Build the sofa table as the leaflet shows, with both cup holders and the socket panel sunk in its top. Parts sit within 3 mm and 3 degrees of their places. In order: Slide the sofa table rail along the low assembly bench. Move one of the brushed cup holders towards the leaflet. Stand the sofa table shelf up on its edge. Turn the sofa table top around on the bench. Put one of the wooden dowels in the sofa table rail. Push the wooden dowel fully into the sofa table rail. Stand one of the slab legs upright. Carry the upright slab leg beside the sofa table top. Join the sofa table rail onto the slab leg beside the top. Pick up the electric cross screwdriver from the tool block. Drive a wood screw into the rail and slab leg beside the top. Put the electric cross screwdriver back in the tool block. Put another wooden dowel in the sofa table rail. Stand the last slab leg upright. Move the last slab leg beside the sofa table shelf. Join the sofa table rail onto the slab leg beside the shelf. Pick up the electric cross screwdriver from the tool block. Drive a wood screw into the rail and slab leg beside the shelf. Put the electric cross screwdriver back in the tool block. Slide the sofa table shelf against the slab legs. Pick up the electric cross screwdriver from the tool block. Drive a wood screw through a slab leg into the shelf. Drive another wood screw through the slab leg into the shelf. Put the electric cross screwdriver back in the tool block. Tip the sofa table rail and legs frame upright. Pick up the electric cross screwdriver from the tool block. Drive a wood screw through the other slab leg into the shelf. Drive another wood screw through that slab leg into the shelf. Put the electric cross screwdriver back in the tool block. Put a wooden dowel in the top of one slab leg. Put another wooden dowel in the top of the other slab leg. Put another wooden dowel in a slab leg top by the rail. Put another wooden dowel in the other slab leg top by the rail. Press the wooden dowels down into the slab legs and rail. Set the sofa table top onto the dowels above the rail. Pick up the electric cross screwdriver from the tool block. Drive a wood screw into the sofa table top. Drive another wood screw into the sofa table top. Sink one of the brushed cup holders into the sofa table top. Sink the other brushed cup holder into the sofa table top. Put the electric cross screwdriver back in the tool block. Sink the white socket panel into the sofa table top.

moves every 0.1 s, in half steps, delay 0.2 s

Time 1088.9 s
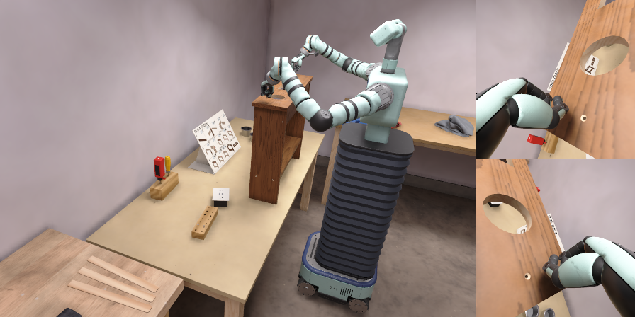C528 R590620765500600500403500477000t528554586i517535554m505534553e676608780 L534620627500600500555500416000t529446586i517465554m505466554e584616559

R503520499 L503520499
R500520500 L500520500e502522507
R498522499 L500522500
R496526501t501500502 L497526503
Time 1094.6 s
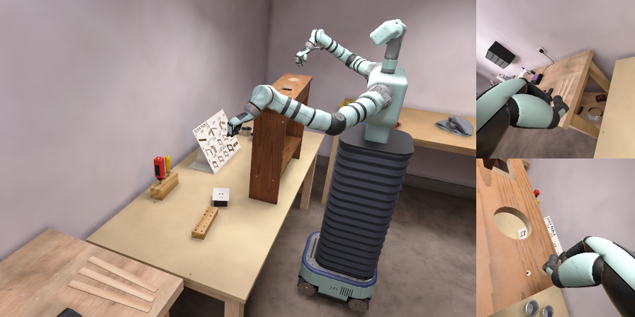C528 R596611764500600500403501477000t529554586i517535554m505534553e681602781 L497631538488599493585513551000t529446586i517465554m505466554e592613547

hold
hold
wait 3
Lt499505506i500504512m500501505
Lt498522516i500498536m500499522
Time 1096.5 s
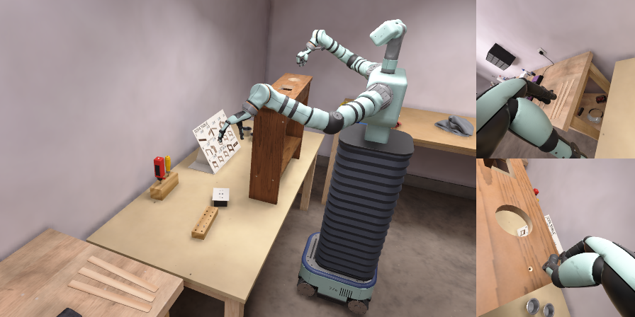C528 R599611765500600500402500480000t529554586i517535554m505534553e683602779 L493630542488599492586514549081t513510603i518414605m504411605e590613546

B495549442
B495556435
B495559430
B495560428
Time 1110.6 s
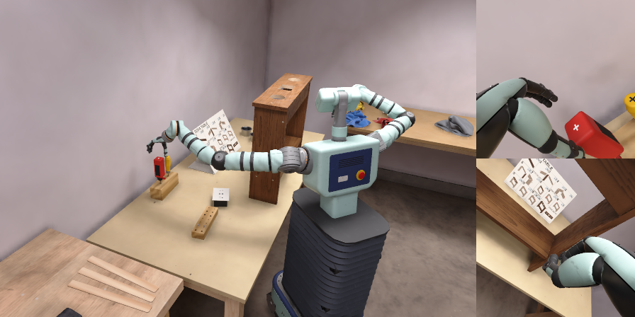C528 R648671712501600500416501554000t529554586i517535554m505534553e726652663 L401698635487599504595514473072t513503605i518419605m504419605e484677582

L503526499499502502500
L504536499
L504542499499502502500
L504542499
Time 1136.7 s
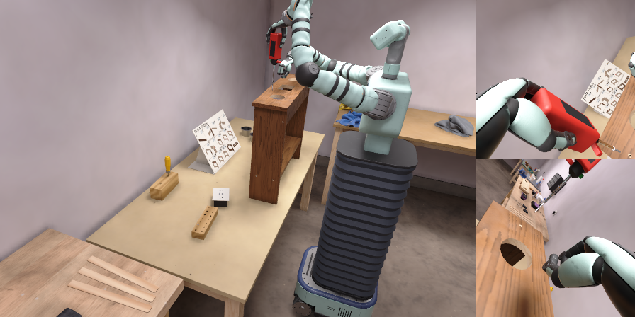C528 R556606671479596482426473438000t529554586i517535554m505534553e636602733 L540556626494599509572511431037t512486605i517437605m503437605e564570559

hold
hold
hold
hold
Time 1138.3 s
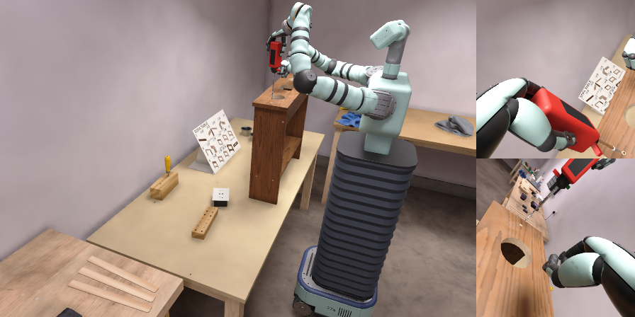C528 R556606672479596482426472438000t529554586i517535554m505534553e636602733 L541566627493599509572511431037t512486605i517437605m503437605e562577555

hold
hold
hold
L503496499499500502500
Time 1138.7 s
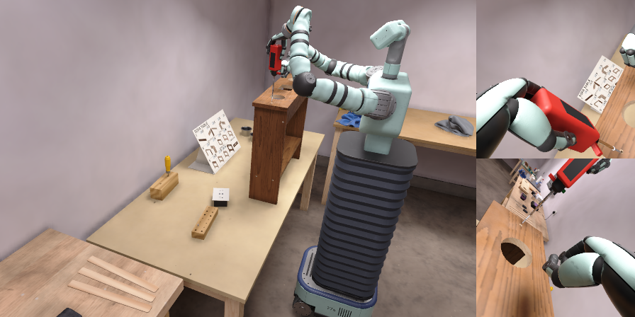C528 R556606673479596482426472438000t529554586i517535554m505534553e636602733 L541568627493599509572511431037t512486605i517437605m503437605e562579554

L504498499
L504498499
L503498499
L502498501
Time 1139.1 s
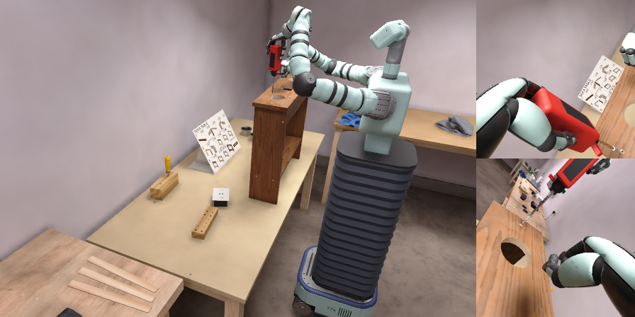C528 R556606673479596482426472438000t529554586i517535554m505534553e636602733 L541569627493599508572511431037t512486605i517437605m503437605e562579554

L504498501
hold
hold
hold
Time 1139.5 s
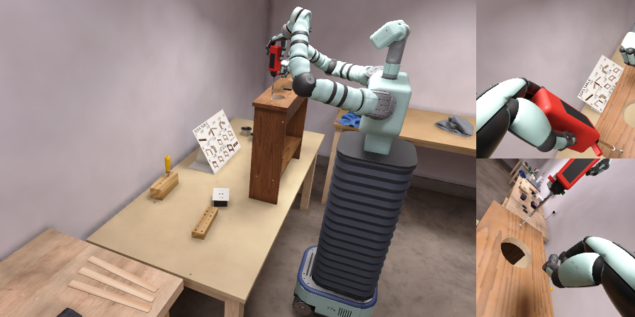C528 R556606673479596482426472438000t529554586i517535554m505534553e636602733 L541569627493599508572511431037t512486605i517437605m503437605e562579554

L505496497
hold
L504498499
L504498499
L504498499e498508508
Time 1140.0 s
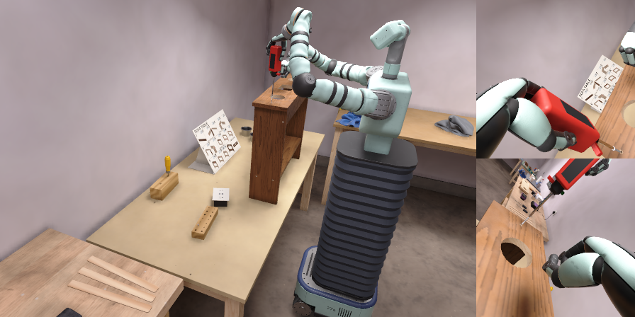C528 R556606673479596482426472438000t529554586i517535554m505534553e636602733 L541570627493599508572511431037t512486605i517437605m503437605e562579554

L504500499
L504500499
L503500497
L503500497
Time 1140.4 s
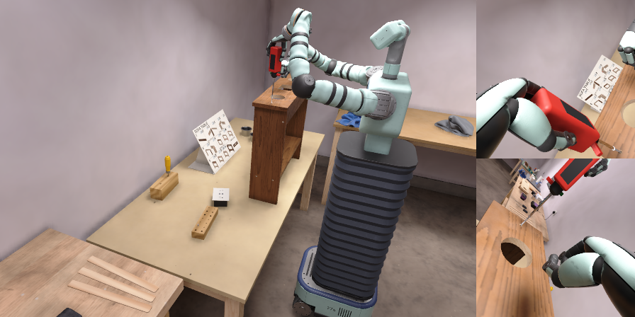C528 R556606673479596482426472438000t529554586i517535554m505534553e636602733 L541570627493599508572511431037t512486605i517437605m503437605e561580554

L504500499
L504500499
hold
hold
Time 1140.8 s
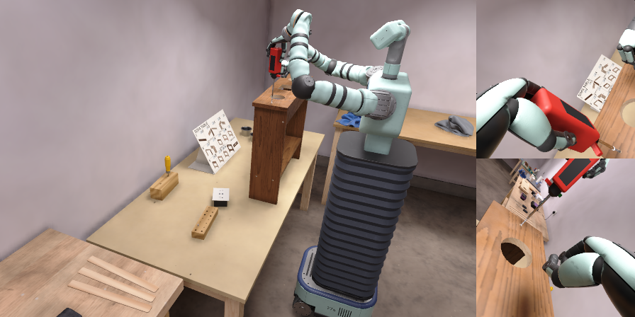C528 R556606673479596482426472438000t529554586i517535554m505534553e636602733 L541572627493599508572511431037t512486605i517437605m503437605e561581554

hold
L503498499
L503502499
L505504497
L505506497t501471491i501512497m500511497
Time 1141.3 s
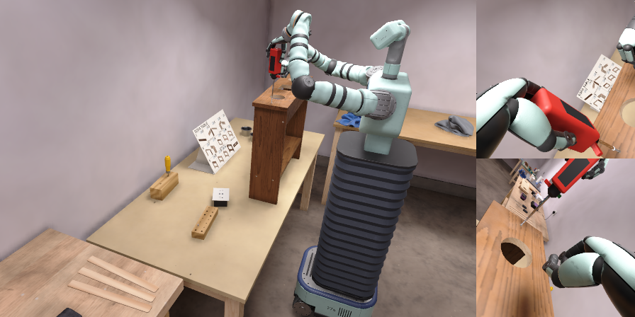C528 R556606673479596482426472438000t529554586i517535554m505534553e636602733 L541572627493599508572511431037t512486605i517437605m503437605e561582554

L503506499
L503504499
hold
hold
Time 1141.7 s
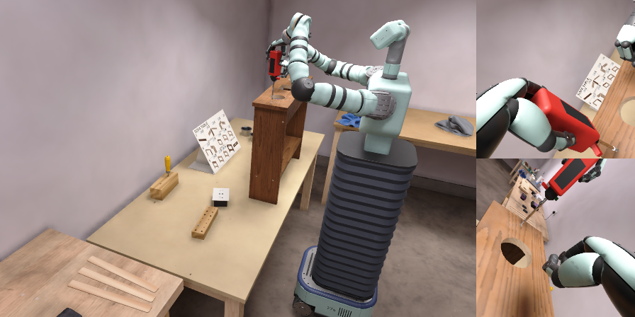C528 R556606673479596482426472438000t529554586i517535554m505534553e636602733 L541575627493599508572511431037t512486605i518437605m503437605e561583553

hold
hold
L504498499
L504500499
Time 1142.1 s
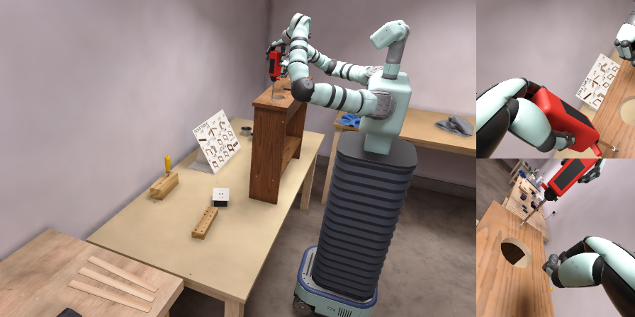C528 R556606673479596482426472438000t529554586i517535554m505534553e636602733 L541575627493599508572511431037t511486605i518437605m503437605e561584553

L503502499
L503506499
L503510499t503472491i500512498
L501512498
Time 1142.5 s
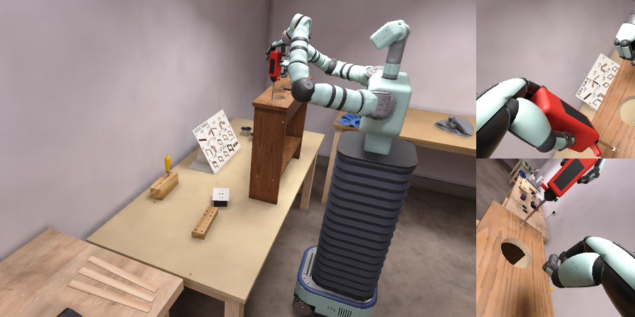C528 R556606673479596482426472438000t529554586i517535554m505534553e636602733 L541575627493599508572511431037t511486604i518437605m503436605e561584553

L498514499
L498516499
L498518499
Lt501472492i499515497
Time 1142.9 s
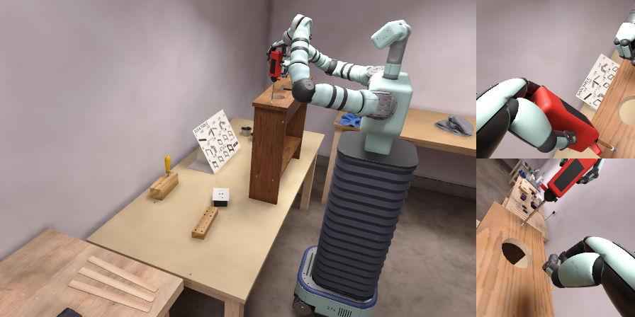C528 R557606673479596482426472438000t529554586i517535554m505534553e636602733 L542576627492599509572512432036t514486604i518436605m503437605e561585553

hold
hold
L496516499
hold
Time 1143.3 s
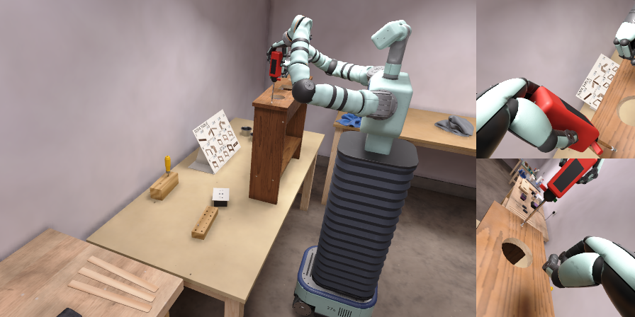C528 R557606673479596482426472438000t529554586i517535554m505534553e636602733 L542576627492599509572512432036t516486604i517437605m502438604e561585552

hold
L499516497
hold
hold
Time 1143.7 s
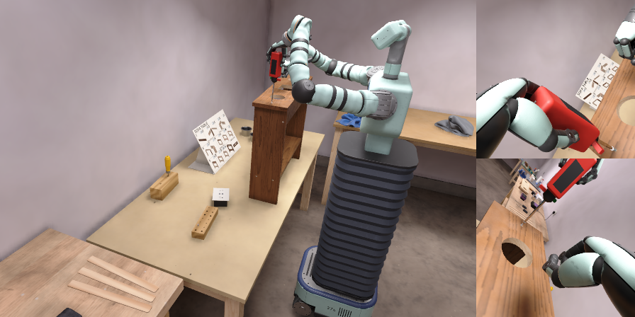C528 R557606673479596482426472438000t529554586i517535554m505534553e636602733 L542576627492599509572512432036t517486604i517437605m502438604e561585552

L498514499
L498514499
hold
L498514499
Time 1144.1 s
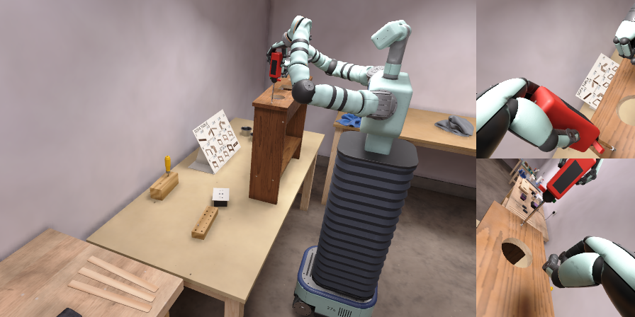C528 R557606673479596482426472438000t529554586i517535554m505534553e636602733 L542577627492599509572512432036t518486604i517437605m502439604e561585552

hold
L499514497
hold
hold
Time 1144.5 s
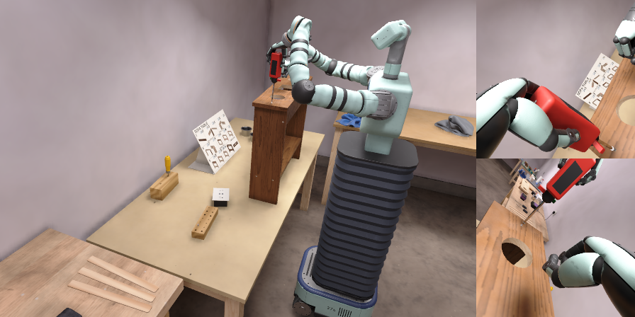C528 R557606673479596482426472438000t529554586i517535554m505534553e636602733 L542577627492599509572512432036t518486604i517437605m502439604e561585552

hold
L500516500
L500516500
L498516499
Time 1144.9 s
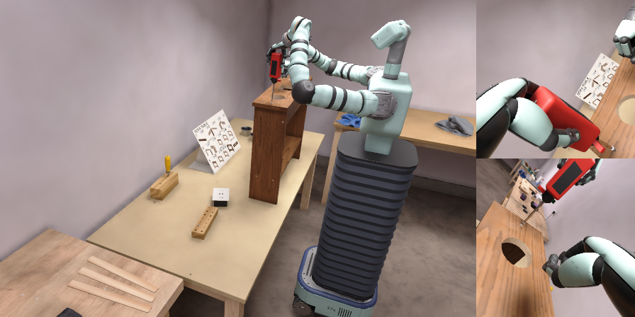C528 R557606673479596482426472438000t529554586i517535554m505534553e636602733 L542577627492599509572512432036t519486604i517437605m502439604e561586552

hold
L496516499
hold
L499516497
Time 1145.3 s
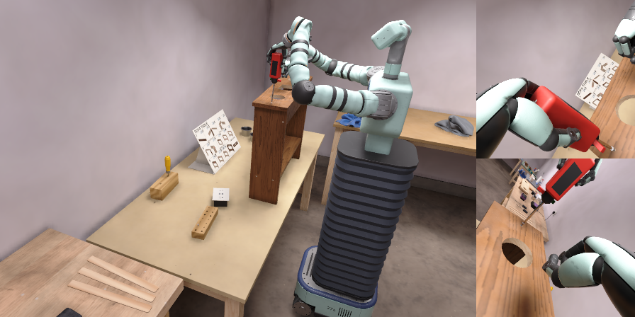C528 R557606673479596482426472438000t529554586i517535554m505534553e636602733 L542578627492599509572512432035t520486604i516437605m502440604e561586552

hold
L498516499
hold
hold
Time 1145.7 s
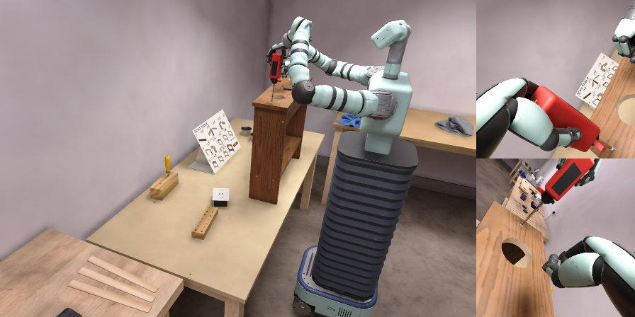C528 R557606673479596482426472438000t529554586i517535554m505534553e636602733 L542578627492599509573512432035t521486604i516437605m502440604e561586552

hold
L499516497
Lt495472492m501507499
hold
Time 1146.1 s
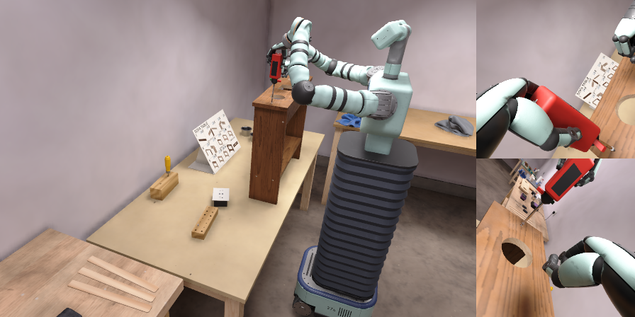C528 R557606673479596482426472438000t529554586i517535554m505534553e636602733 L542578627492599509573512432035t521486604i516437605m502440604e561586552

L496516499
hold
hold
hold
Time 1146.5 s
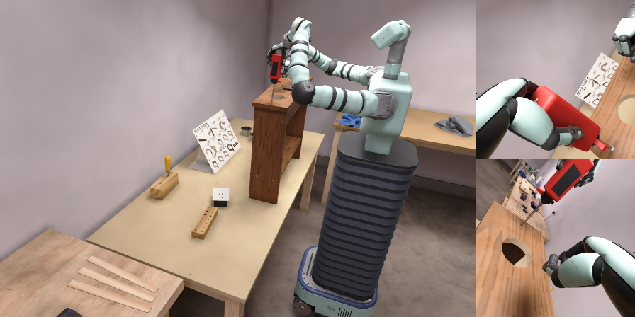C528 R557606673479596482426472438000t529554586i517535554m505534553e636602733 L542578627492599509573512432035t523486604i516437605m502441604e561586552

L498516499
hold
hold
hold
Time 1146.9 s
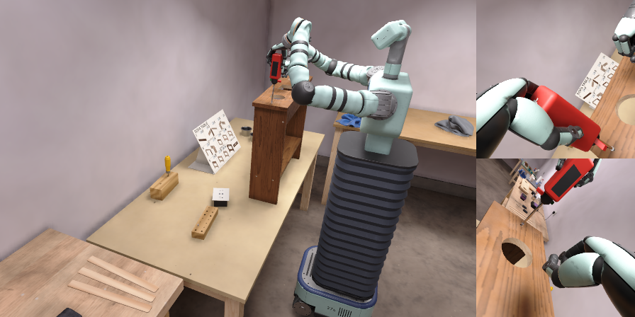C528 R557606673479596482426472438000t529554586i517535554m505534553e636602733 L542579627492599509573512432034t523486604i516437605m502441604e561587552

L499518497
hold
L498518499
L496518499
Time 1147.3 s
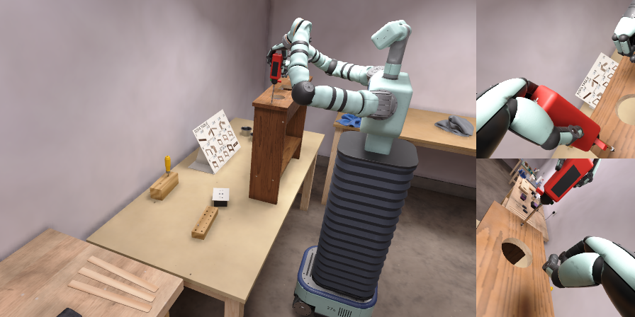C528 R557606673479596482426472438000t529554586i517535554m505534553e636602733 L542579627492599509573512432034t524486604i516437604m502441604e561587552

L496518499
hold
hold
L497518497
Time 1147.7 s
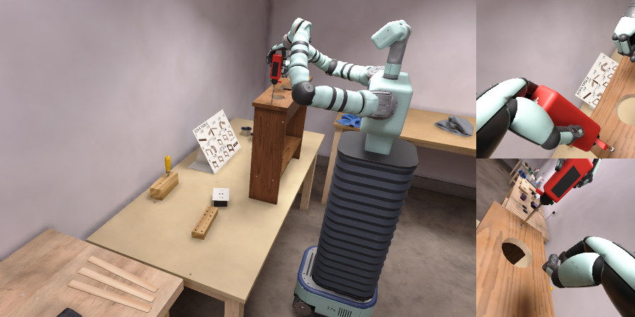C528 R557606673479596482426472438000t529554586i517535554m505534553e636602733 L542579628492599509573512432034t525486604i516437604m503441604e561587552

hold
Le497520503
hold
L498518499
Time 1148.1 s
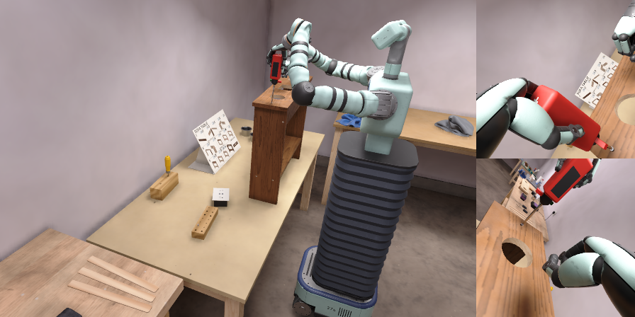C528 R557606673479596482426472438000t529554586i517535554m505534553e636602733 L542579627492599509573512432034t525485604i516437604m503442604e561587552

hold
hold
hold
hold
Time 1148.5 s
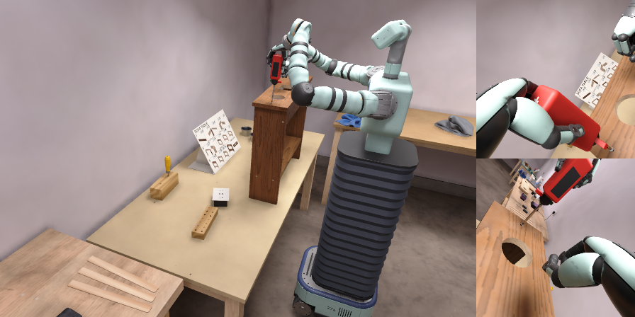C528 R557606673479596482426472438000t529554586i517535554m505534553e636602733 L542580628493599509573512432033t526485604i516437604m503442604e560588552

hold
L497516497
hold
hold
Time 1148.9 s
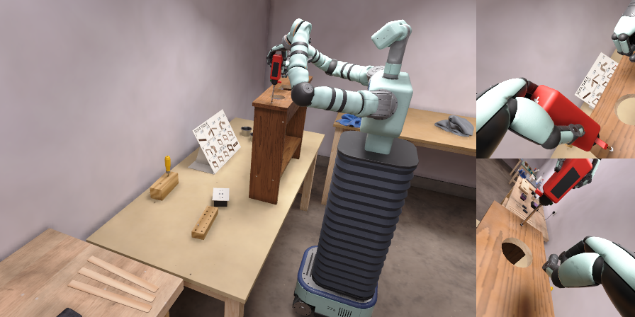C528 R557606673479596482426472438000t529554586i517535554m505534553e636602733 L542580628493599509573512432033t526485604i516437604m503442604e560588552

hold
L499516497
hold
L497516497
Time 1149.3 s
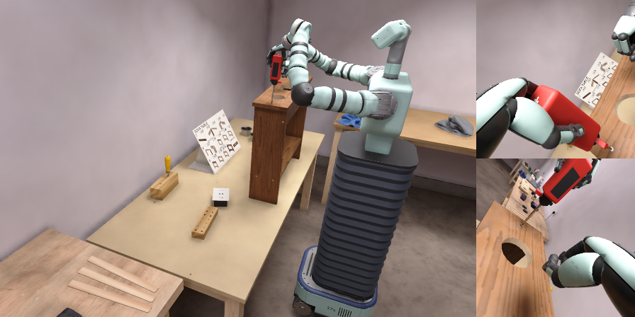C528 R557606673479596482426472438000t529554586i517535554m505534553e636602733 L542580628493599509573512432033t526485604i516437604m503442604e560588552

hold
hold
L497518497
L496520499
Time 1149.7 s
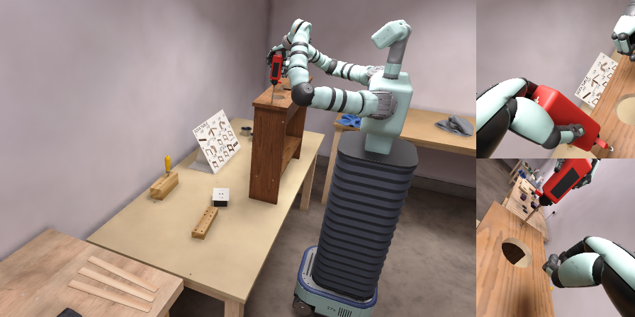C528 R557606673479596482426472438000t529554586i517535554m505534553e636602733 L542580628492599509573512432033t526485604i516437604m503442604e560588552

L496520499
hold
hold
hold
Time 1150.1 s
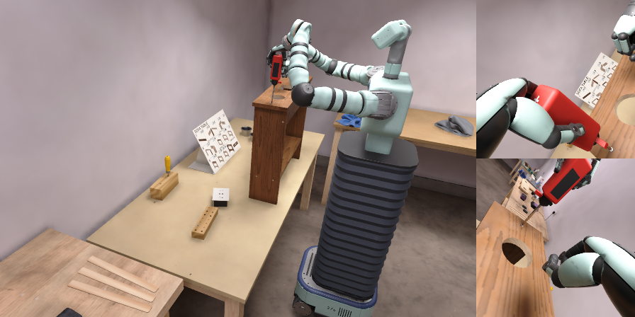C528 R557606673479596482426472438000t529554586i517535554m505534553e636602733 L542580628492599509573512433033t527485604i515437604m503442604e560588552

L497520497
hold
hold
hold
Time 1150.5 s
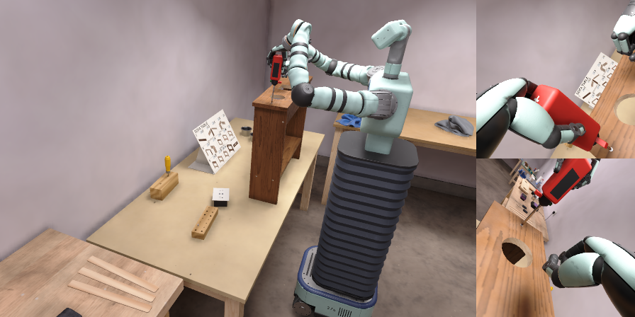C528 R557606673479596482426472438000t529554586i517535554m505534553e636602733 L542580628492599509573512433033t528485604i515437604m503443604e560589552

hold
hold
hold
hold
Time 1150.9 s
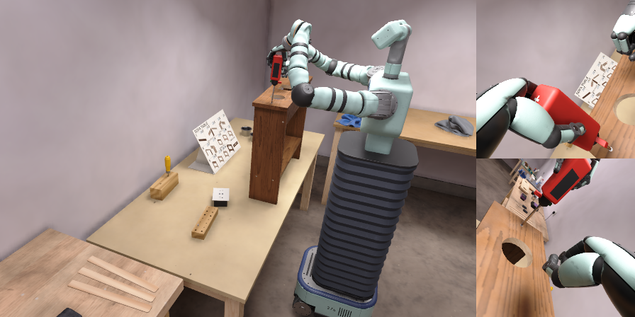C528 R557606673479596482426472438000t529554586i517535554m505534553e636602733 L542581628493599509573512433033t528485603i515437604m503443604e560589552

hold
L497518497
hold
hold
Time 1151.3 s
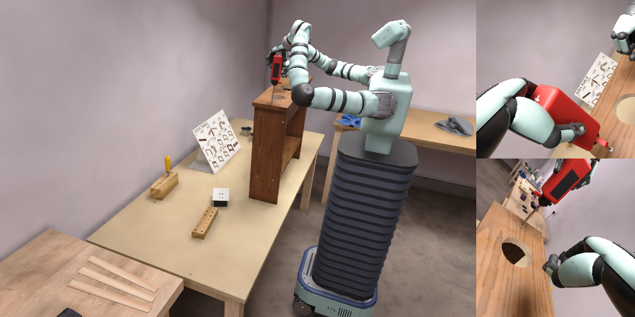C528 R557606673479596482426472438000t529554586i517535554m505534553e636602733 L542581628493599509573512433032t529485603i515437604m503443604e560589552

hold
L495518496
hold
hold
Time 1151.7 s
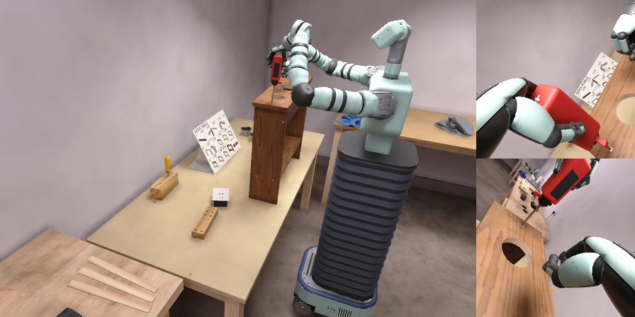C528 R557606673479596482426472438000t529554586i517535554m505534553e636602733 L542581628493599509573512433032t529485603i515437604m503443603e560589552

hold
L497520497
hold
hold
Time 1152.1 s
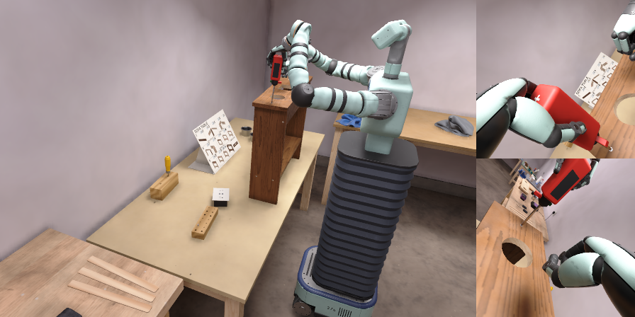C528 R557606673479596482426472438000t529554586i517535554m505534553e636602733 L542581628493599509573512433032t530485603i515437604m503443603e560589552

hold
hold
hold
L495520496
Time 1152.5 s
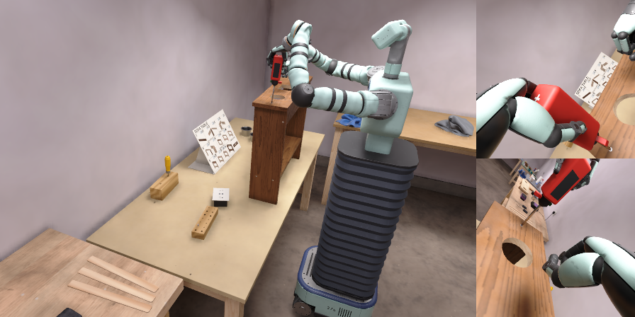C528 R557606673479596482426472438000t529554586i517535554m505534553e636602733 L542581628492599510573512433032t530484603i515437604m503443603e560589552

hold
hold
hold
hold
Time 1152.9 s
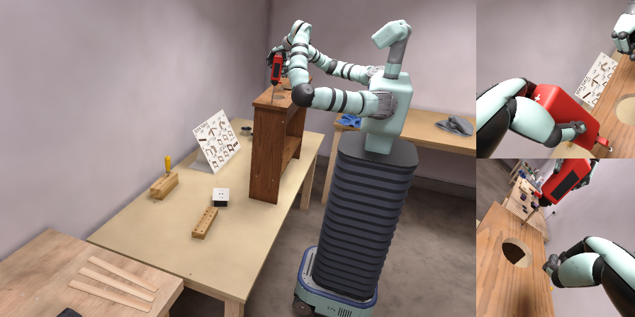C528 R557606673479596482426472438000t529554586i517535554m505534553e636602733 L542581628493599510573512433031t530484603i515437604m503444603e560589552

L494522498
hold
hold
hold
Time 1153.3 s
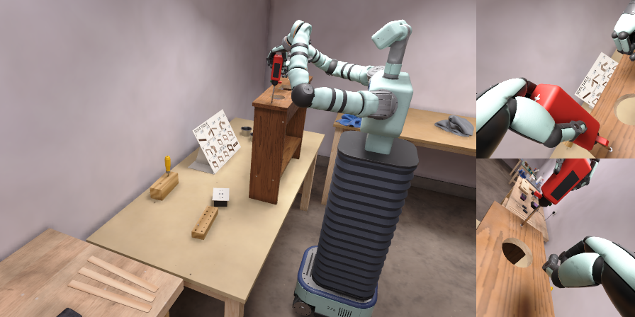C528 R557606673479596482426472438000t529554586i517535554m505534553e636602733 L542581628493599510573512433031t531484603i515437604m503444603e560589552

L495522496
hold
hold
hold
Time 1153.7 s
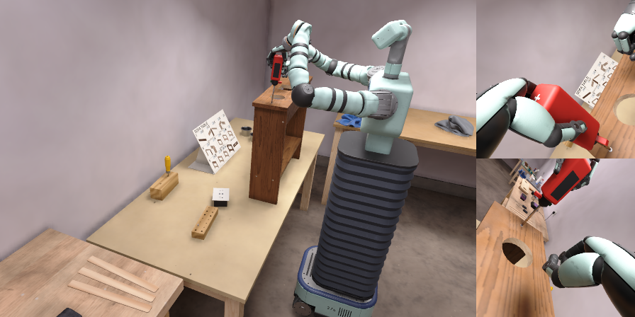C528 R557606673479596482426472438000t529554586i517535554m505534553e636602733 L542581628492599510573512433031t531484603i515437604m503444603e560589552

hold
hold
hold
hold
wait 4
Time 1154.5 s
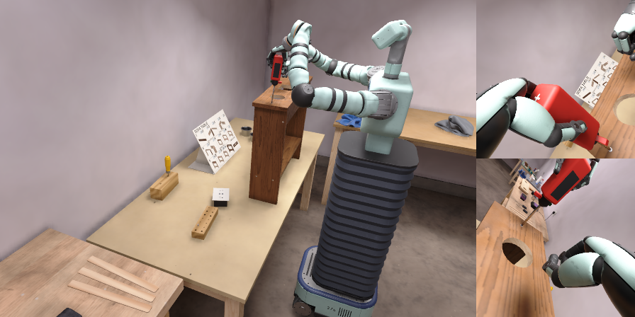C528 R557606673479596482426472438000t529554586i517535554m505534553e636602733 L542581628492599510573512433031t531484603i515437604m503444603e560589552

hold
hold
hold
hold
hold
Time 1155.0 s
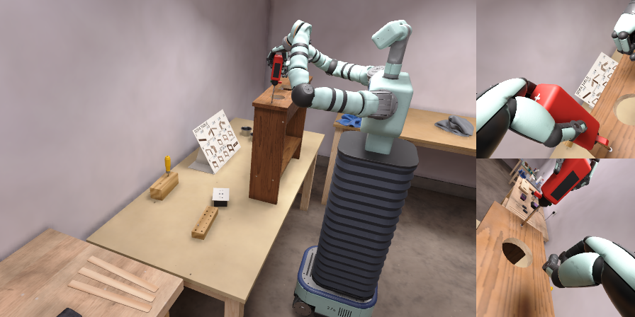C528 R557606673479596482426472438000t529554586i517535554m505534553e636602733 L542581628492599510573512433031t531484603i515437604m503444603e560589552

hold
L495524496
hold
hold
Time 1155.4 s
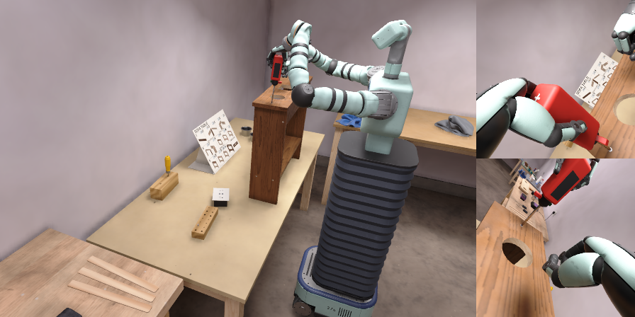C528 R557606673479596482426472438000t529554586i517535554m505534553e636602733 L542581628492599510573512433031t531484603i515437604m503444603e560589552

hold
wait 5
L492520498
L492516498
L495510496
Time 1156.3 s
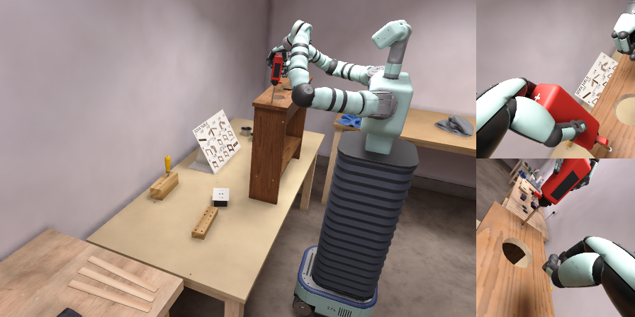C528 R557606673479596482426472438000t529554586i517535554m505534553e636602733 L542581628492599510574512433031t531484603i515437604m503444603e560589552

L495504496
L497496497
L501486496t486474494
L501474496
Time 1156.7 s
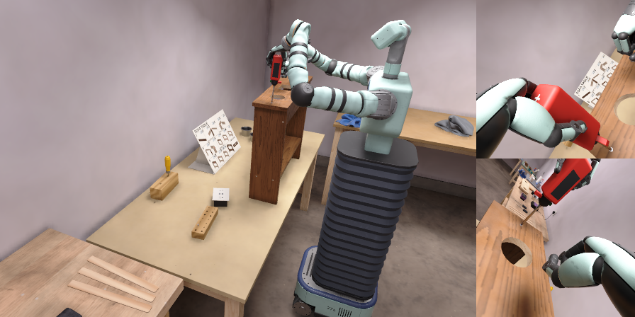C528 R556606673479596482426472438000t529554586i517535554m505534553e636602733 L541580628494599509573511433032t530484603i515437604m503443604e560588552

L501464496t498472492i501514497m501508497
L504458499
L506458500t504472492i500515497m501511497e503478518
L509464499
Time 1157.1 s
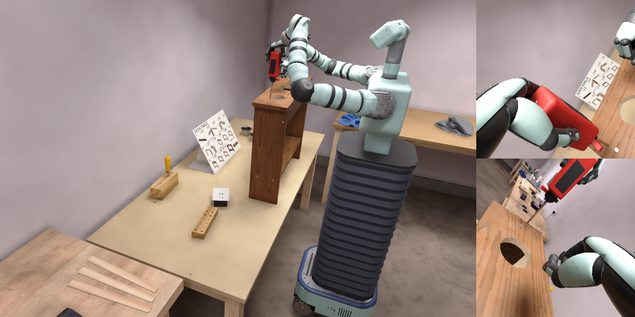C528 R556606673479596482426472438000t529554586i517535554m505534553e636602733 L541575627493599508572510432036t519486604i517436605m503439605e561584553

L507474498t503473492i499515497m500510497
hold
hold
Lt500473492m500508497
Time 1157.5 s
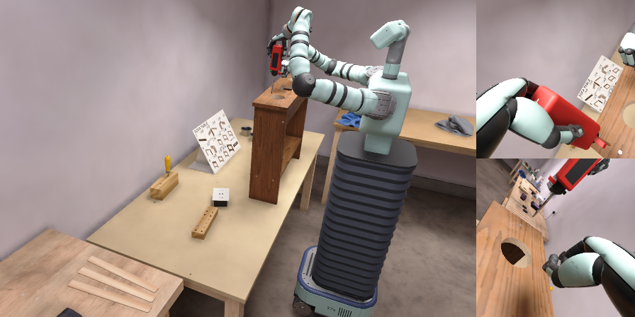C528 R556606673479596482426472438000t529554586i517535554m505534553e636602733 L541569628493599508572511431034t525485604i516436605m503441605e562579555

L503494499
hold
hold
B500506497
